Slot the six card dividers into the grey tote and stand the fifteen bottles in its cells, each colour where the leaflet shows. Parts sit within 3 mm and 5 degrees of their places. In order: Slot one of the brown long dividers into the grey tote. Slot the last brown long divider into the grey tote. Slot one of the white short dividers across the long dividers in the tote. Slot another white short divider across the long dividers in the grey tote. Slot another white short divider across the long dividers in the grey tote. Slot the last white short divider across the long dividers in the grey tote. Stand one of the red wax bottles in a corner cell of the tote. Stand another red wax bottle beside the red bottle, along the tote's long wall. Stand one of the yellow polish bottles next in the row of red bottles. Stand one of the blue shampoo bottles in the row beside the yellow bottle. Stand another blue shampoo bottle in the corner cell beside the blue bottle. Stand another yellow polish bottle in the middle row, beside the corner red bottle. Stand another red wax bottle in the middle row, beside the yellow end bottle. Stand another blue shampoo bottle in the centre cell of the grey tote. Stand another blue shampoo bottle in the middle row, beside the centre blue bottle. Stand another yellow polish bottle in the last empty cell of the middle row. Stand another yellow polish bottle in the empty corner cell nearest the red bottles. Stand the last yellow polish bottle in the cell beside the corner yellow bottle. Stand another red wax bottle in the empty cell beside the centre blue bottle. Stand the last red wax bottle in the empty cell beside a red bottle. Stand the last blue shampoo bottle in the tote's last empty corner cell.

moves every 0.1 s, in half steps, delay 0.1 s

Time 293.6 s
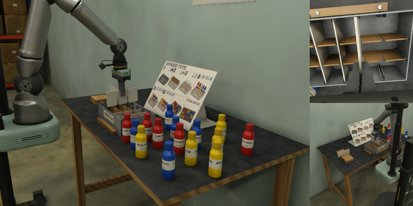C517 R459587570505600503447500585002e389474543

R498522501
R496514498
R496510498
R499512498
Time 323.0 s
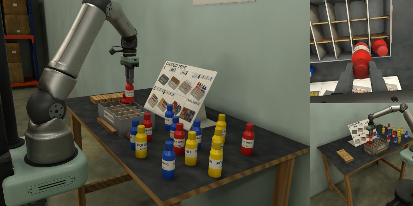C517 R467576583500600500448500585025e449489499

R500574500
R500568500
R499556498
R499534498
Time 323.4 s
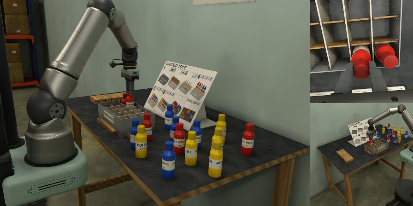C517 R467590583500600500448500585025e451492503

R500516500
hold
hold
R500502500500500500517
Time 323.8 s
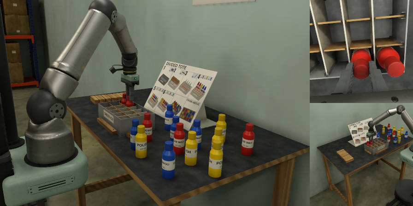C517 R467595583500600500448500585025e452494504

hold
hold
hold
R500488500
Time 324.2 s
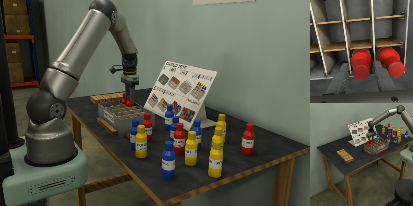C517 R467595583500600500448500585042e452494504

R500470500
R502448487
R505432466
R512432443
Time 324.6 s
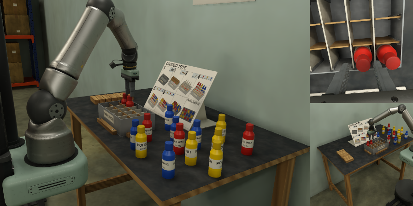C517 R468587581500600500448500585042e451491502

R516446424
R518462411e479456424
R518474404e475462426
R520486400e468466430
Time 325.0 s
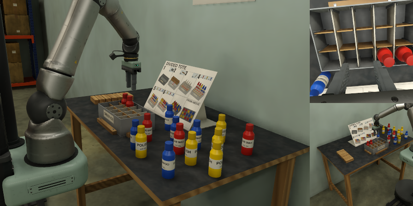C517 R472575560500600500448500585042e444479483

R519494401
R519498401
R520502400
R520502400
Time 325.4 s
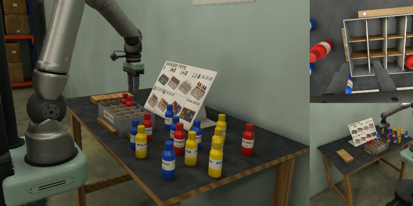C517 R476575538500600500448500585042e435473469

R520504400
R519504401
R519506401
R519508401
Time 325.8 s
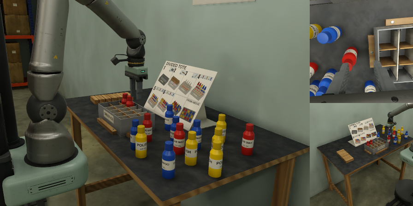C517 R480575519500600500448500585042e428471462

R520510400
R520514400
R519518401
R518524411
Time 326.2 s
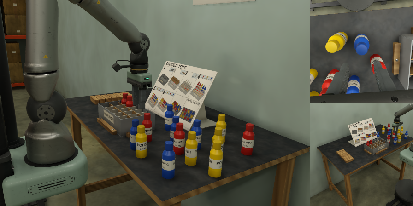C517 R485579493500600500448500585042e419470456

R514532428
R509536450
R506530475
R502520492
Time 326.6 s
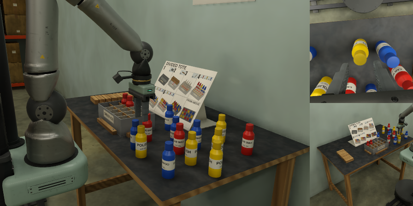C517 R487586482500600500448500585042e422470456

hold
hold
hold
hold
R499516503
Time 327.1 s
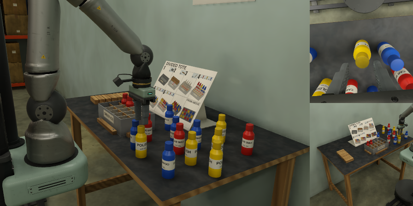C517 R487587482500600500448500585042e423470456

R498532504
R499538503
R500534500
R500522500
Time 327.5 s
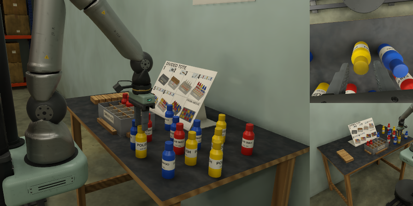C517 R487594482500600500448500585042e429471457

R500512500
hold
hold
R500500500500500500460
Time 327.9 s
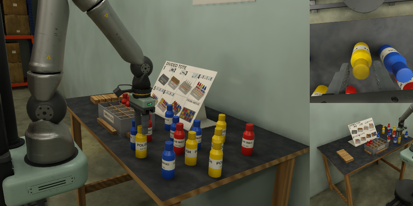C517 R487596482500600500448500585042e430471458

R500500500500500500460
R500500500500500500469
hold
R500496500
R500478500
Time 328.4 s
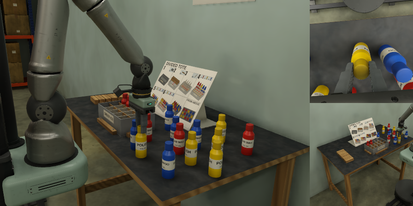C517 R487596482500600500448500585025e430471458

R500456500
R499430503
R501408506
R500398512
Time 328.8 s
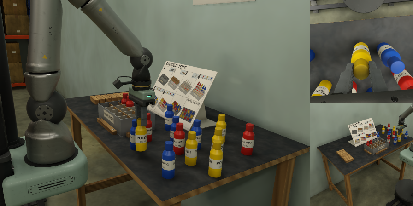C517 R487584483500600500448500585025e419470455

R502400518
R503404531
R504414545
R504436559
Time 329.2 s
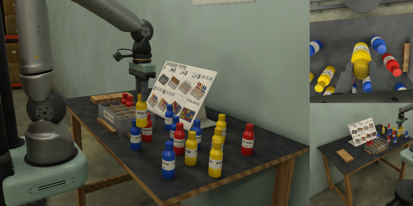C517 R487564487500600500448500585025e411470453

R503464573
R502488586
R499506597
R496514604502500499500
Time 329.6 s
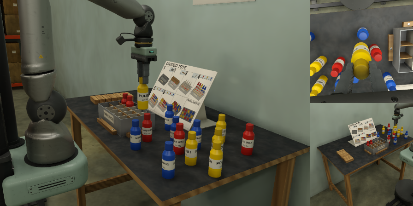C517 R488555502500600499448500585025e416470455

R493514603
R490512601
R487512600
R484512602
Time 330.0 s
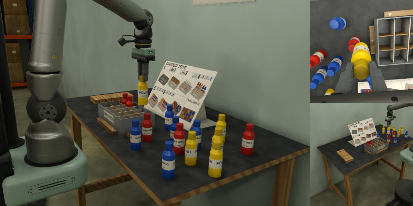C517 R486558525500600500448500585025e428471462

R481512602
R475512600
R474514599e549524552
R471518598
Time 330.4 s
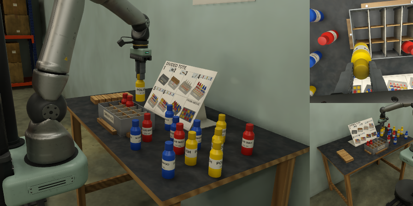C517 R481561551500600499448501585025e442477476

R473524592
R472532576
R479540553
R489538528
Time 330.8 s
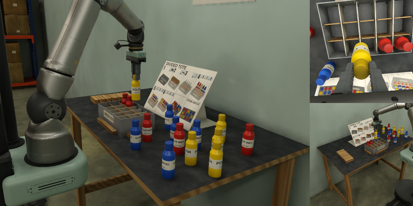C517 R475566568500600499448500585025e447482486

R496530509
R500516500
hold
hold
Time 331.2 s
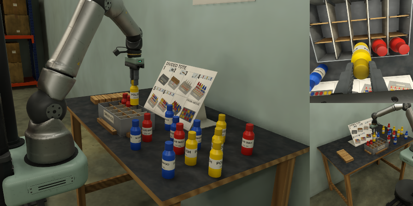C517 R474573572500600500448500585025e449484490

hold
R500520500
R500544500
R500564500
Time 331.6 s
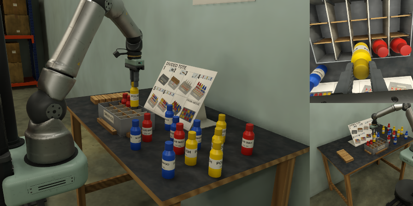C517 R474578572500600500448500585025e450485491

R499574498
R498568501
R498554501
R500534500
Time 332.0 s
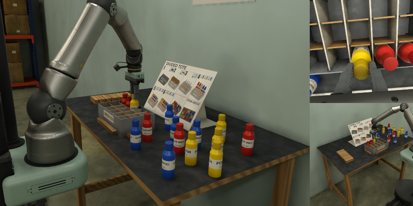C517 R474591572500600500448500585025e453488495

R502518499
hold
hold
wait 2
R500500500500500500517
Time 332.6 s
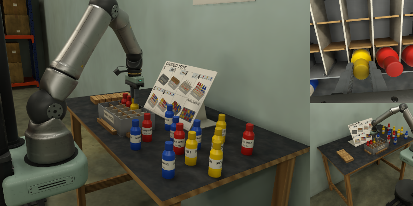C517 R474595572500600500448500585025e454490497

hold
hold
hold
R500488500
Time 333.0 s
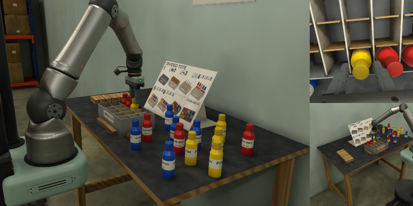C517 R474595572500600500448500585042e454490497

R502468499
R512450493
R527436483
R550438474
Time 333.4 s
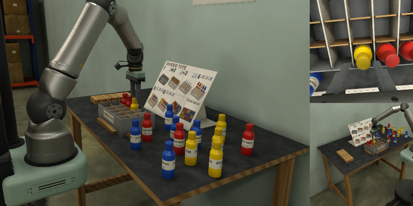C517 R477585570500600500448500585042e452486492

R571454463
R585474454
R591490450e531504471
R591502450
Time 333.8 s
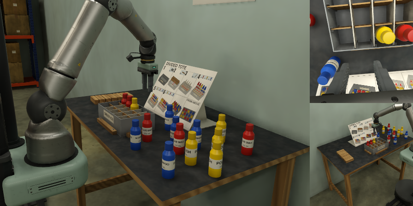C517 R495578560500600500448500585042e457485486

R591512450
R580520455
R569530464
R548534475
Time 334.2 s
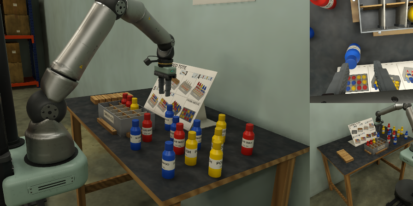C517 R513582551500600500448500585042e464489483

R523532488
R507522496
R500510500
hold
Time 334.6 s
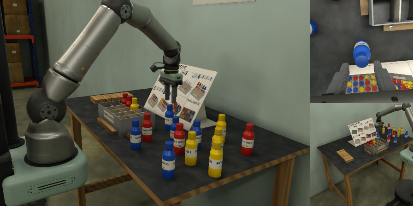C517 R516587549500600500448500585042e467491483

hold
R500500500
R500508500
R500524500
R498534501
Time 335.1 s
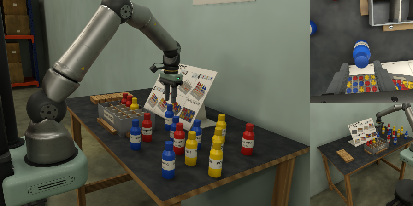C517 R516587549500600500448500585042e467491483

R498536501
R500528500
R500518500
R500508500
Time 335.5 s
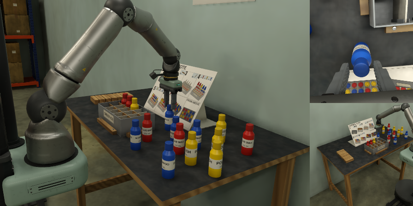C517 R516595549500600500448500585042e469493485

hold
hold
R500500500500500500460
R500500500500500500460
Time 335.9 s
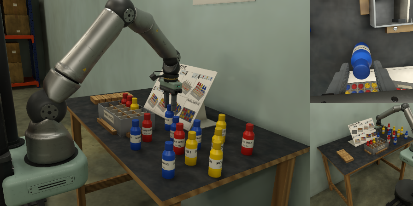C517 R516596549500600500448500585028e469493485

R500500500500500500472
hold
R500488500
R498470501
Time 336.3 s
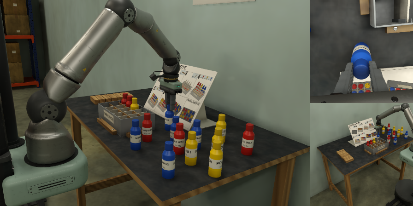C517 R516596549500600500448500585026e469493485

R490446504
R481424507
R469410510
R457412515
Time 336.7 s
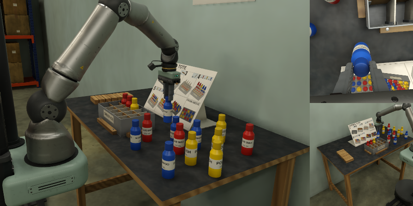C517 R512579550500600500448500585019e462487482

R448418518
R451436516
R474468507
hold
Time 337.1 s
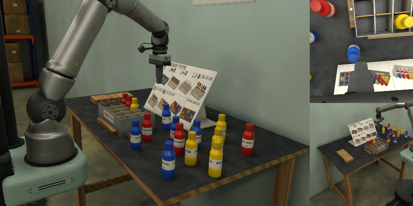C517 R502566553500600500448500585000e455483480

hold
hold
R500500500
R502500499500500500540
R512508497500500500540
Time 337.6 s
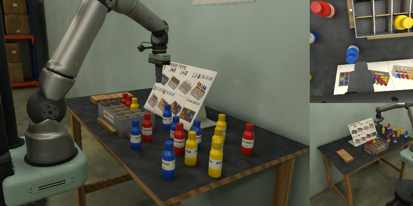C517 R503566553500600500448500585000e455483480

R526522493500500500533
R539540487
R545556486
R536566489
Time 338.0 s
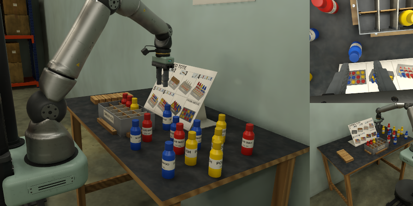C517 R508571552500600500448500585041e458485481

R520570495
R508554497
R503536501
R500518500
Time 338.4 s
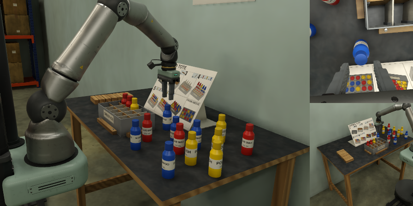C517 R513586550500600500448500585041e465490484

hold
hold
R500514500
R499530498
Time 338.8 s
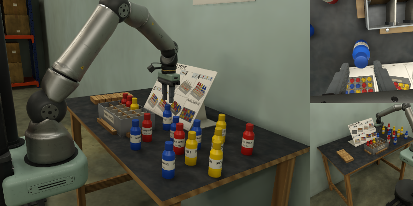C517 R513587550500600500448500585041e465490484

R500536500
R500534500
R500524500
R500512500
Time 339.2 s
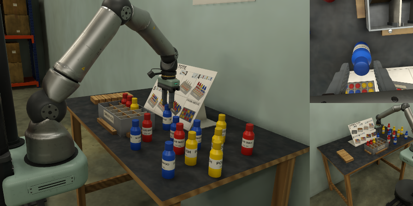C517 R513594550500600500448500585041e467492486

hold
hold
R500500500500500500460
R500500500500500500460
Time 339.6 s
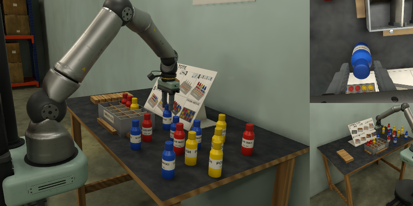C517 R513596550500600500448500585041e468492486

R500500500500500500469
hold
R500496500
R498478501
R496452500
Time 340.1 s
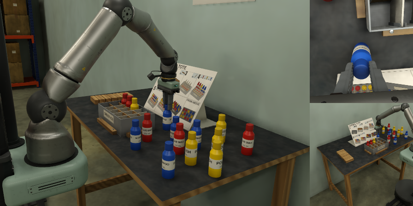C517 R513595550500600500448500585026e467492486

R486424504
R475406509
R461400513
R453402515
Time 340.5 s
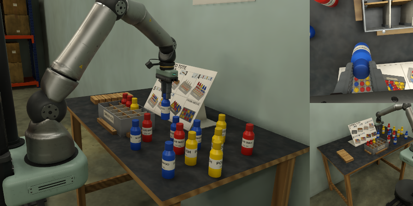C517 R510580551500600500448500585026e461487483

R447408517
R442412520
R438418522
R437430520
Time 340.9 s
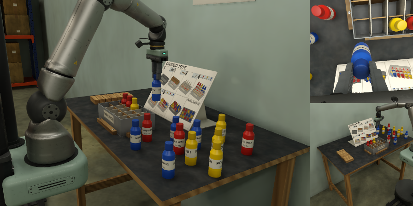C517 R497557555500600500448500585026e449480480

R441460518
R447494517
R460538515
R471572511e509504506
